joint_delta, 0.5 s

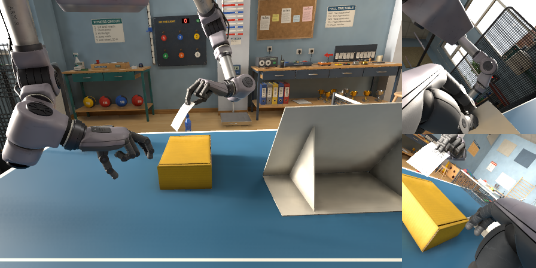R joints -15 -2 92 -123 88 78, 257 -10 132, -6 37 -93, -6 93 38, 80, tips 15 -1 124, 25 94 126, 5 94 125, -11 40 66, -27 38 59. L joints -56 37 91 -51 87 35, 37 232 211, 4 -78 -62, -3 62 -79, 0, tips 15 -42 123, 21 -53 125, 5 -54 124, -12 -43 56, -28 -40 51. Torso joints 598. Base. Camera 821 -46 401, -87 35 -35, 39 92 -4

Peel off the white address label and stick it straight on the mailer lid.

R498500501499500500501t500500500i500501500m500500500r500500500l500500500 L498500500500499499500t501491497i499508497m500504498r500500500l500500501 B552535406
